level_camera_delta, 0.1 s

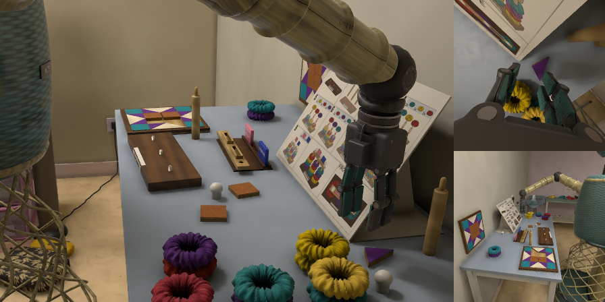R 241 390 759, 0 100 1, 63 1 -78, 46. Base. Camera 474, 1 36 93, 100 -3 0

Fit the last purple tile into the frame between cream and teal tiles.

R512520486499500499499 B500500500
